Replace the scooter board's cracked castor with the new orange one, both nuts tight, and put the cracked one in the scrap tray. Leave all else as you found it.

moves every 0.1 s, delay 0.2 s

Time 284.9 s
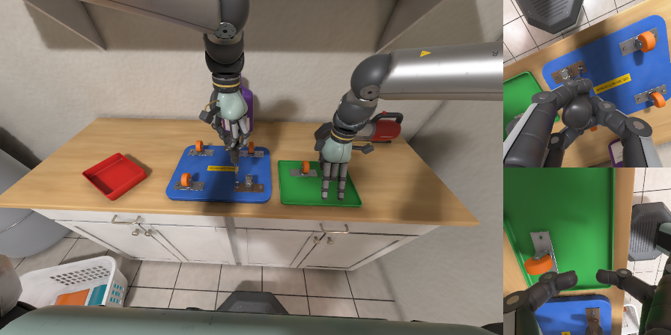C548 R556606339500600500494500400020t500480629i523600632m500518631r477601631e605510287 L480575345495600499420497560024t500510644i523497647m500469646r477510641e430485291

L504499499500554500500e500500501
L504499498500555500500e498501501
L503499498500555500500e499499498
L503500497500555500500e497501500
L503499496500554500500
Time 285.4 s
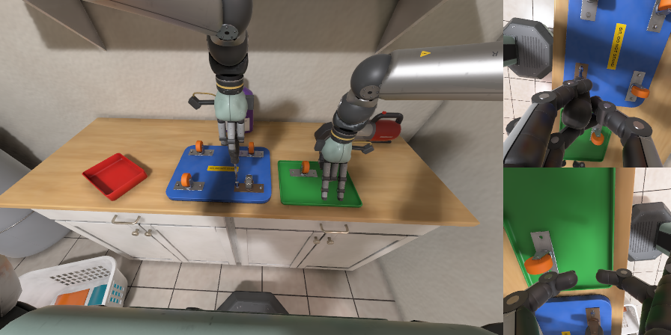C548 R556606339500600500494500400020t500480629i523600632m500518631r477601631e605510287 L483575346496600503509497600024t500510644i523497647m500469646r477510641e430485291

L503499495500554500500e495501500
L501498494500554500500e495500500
L500499494500555500500e493501501
L500499495500554500500e495501500
L499499494500554500500e496501500
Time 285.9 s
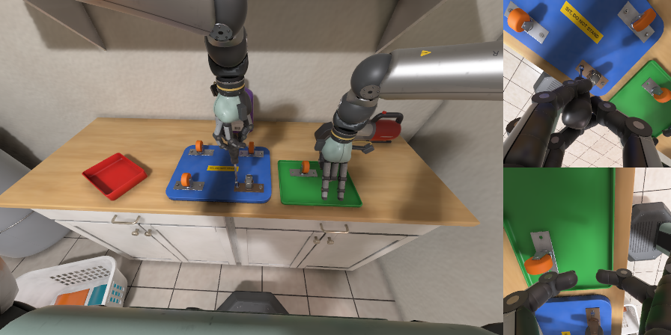C548 R556606339500600500494500400020t500480629i523600632m500518631r477601631e605510287 L485575344501600505590497543024t500510644i523497647m500469646r477510641e428484289

L498498494500555500500e495502501
L497499495500551500500e496502502
L498500496500532500500e499502502
L499499498
hold
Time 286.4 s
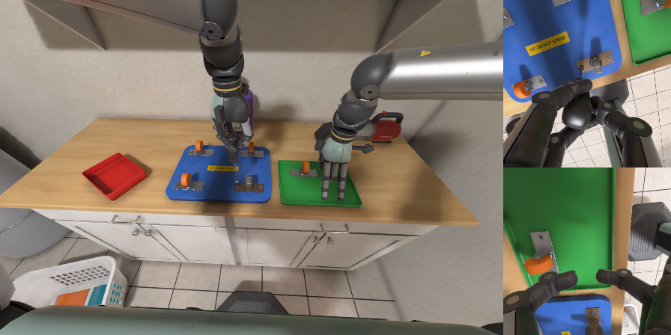C548 R556606339500600500494500400020t500480629i523600632m500518631r477601631e605510287 L485575342504600502585497448024t500510644i523497647m500469646r477510641e424484289

hold
L499499499500500499500
L499500499
hold
L499501498
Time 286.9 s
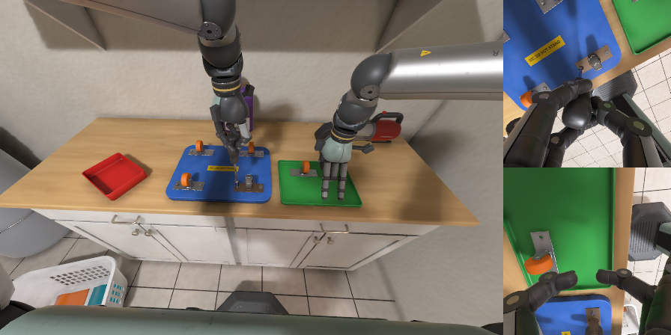C548 R556606339500600500494500400020t500480629i523600632m500518631r477601631e605510287 L485575342505600501579497439024t500510644i523497647m500469646r477510641e424484289

L499502498
L500504499500498500500
L500503500500489500500
L500501501500477500500
L500499502500462500500
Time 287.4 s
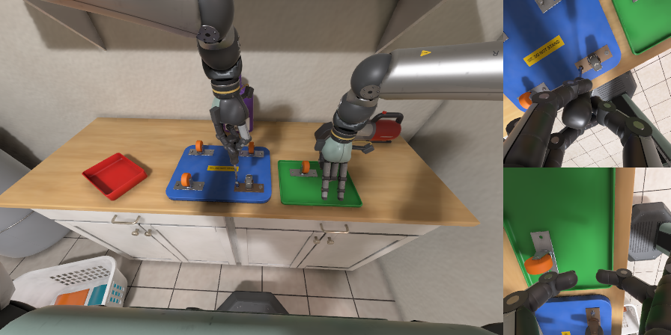C548 R556606339500600500494500400020t500480629i523600632m500518631r477601631e605510287 L485577342505600501580496440024t500510644i523497647m500469646r477510641e423485290

L501499502500450500500
L500499503501443500500
L499499504500443500500e503508510
L498499504500444499500e505507509
L497499503500444500500
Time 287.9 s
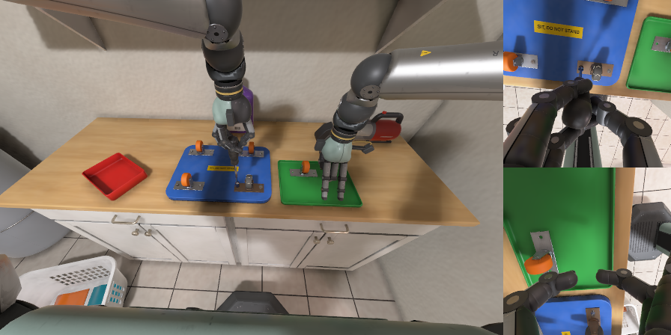C548 R556606339500600500494500400020t500480629i523600632m500518631r477601631e605510287 L485577343503600505599497510024t500510644i523497647m500469646r477510641e423489294

L496499502500443500500e507506507
L496499501500443500500e509502504
L495499500500444500500e510498500
L494499500500442501500e509499501
L494499499500443501500e508499500
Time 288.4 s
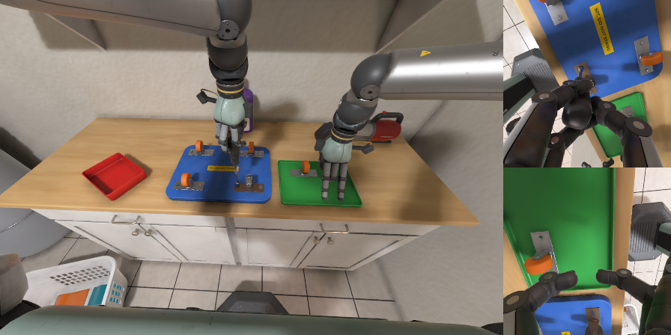C548 R556606339500600500494500400020t500480629i523600632m500518631r477601631e605510287 L484577346498600505540496592024t500510644i523497647m500469646r477510641e425492297

L494499498500443500500e505500501
L495499497500443500500e502500500
L495499496500442500500e502499499
L496499495500444500500e499501500
L497499494500444500500e497502501
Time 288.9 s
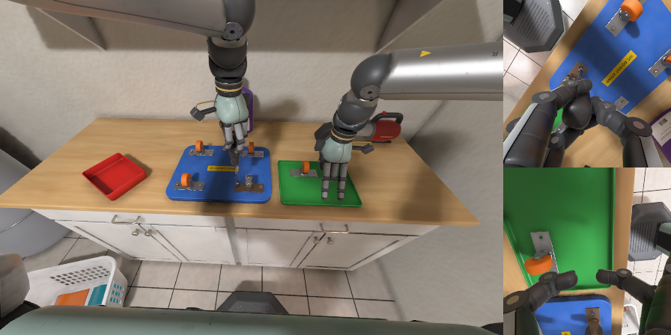C548 R556606339500600500494500400020t500480629i523600632m500518631r477601631e605510287 L481577345494600500438497578024t500510644i523497647m500469646r477510641e428491297

L497499494500443500500e494504503
L498499494500444500500e494503502
L500499494500445500500e492505504
L501499494500445500500e491506504
L502499494500446500500e492505503
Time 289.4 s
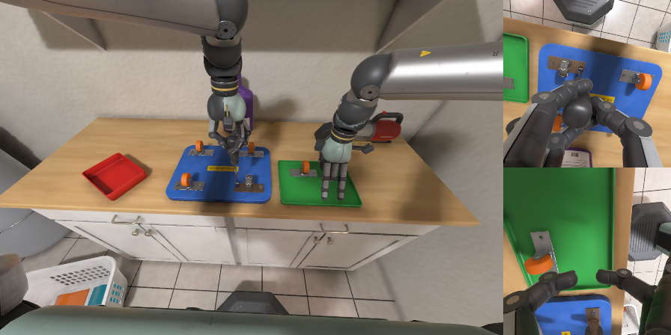C548 R556606339500600500494500400020t500480629i523600632m500518631r477601631e605510287 L480577343497600495401496484024t500510644i523497647m500469646r477510641e425491297

L502499495500445500500e491507504
L503499496500445500500e490511507
L503499497500445500500e491512508
L502498498500468500500e497504502
L500496498500494500500e503493495
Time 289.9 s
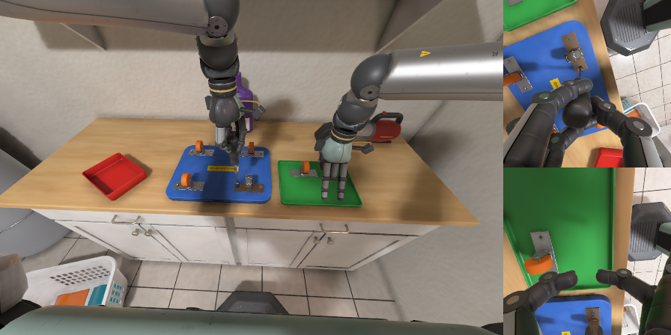C548 R556606339500600500494500400020t500480629i523600632m500518631r477601631e605510287 L481577341502600495464496407024t500510644i523497647m500469646r477510641e419495299

L499494498500505500500e505491493
L500493498500504499500e504495496
L498496499500514500500e505496497
L496498501500530500500e508493496
L496499501500543500500e511491495
